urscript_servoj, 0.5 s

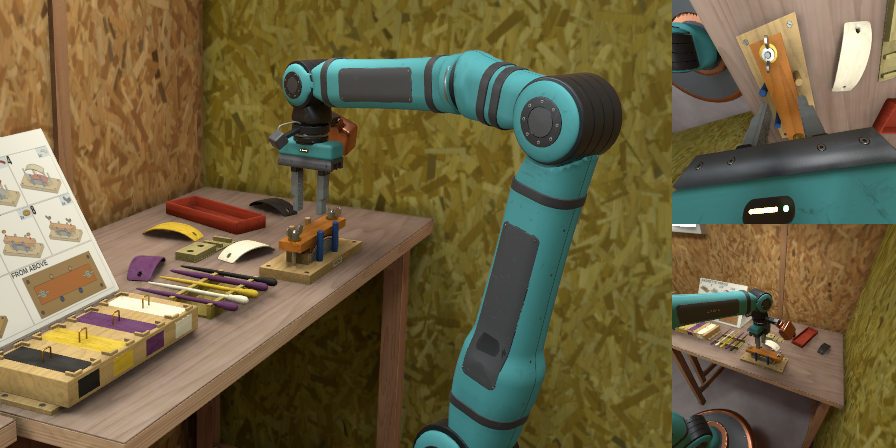R joints 40 -18 115 0 84 70, 373 -266 115, -1 1 -100, 94 -35 -1, 38. Camera 78 1524 590, 13 -95 -27, -99 -14 3
servoj([0.7065, -0.3100, 2.0008, 0.0022, 1.4609, 1.2211])
rq_move(167)

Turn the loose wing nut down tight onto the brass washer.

servoj([0.8211, -0.2686, 1.9683, -0.0003, 1.4467, 0.4993])
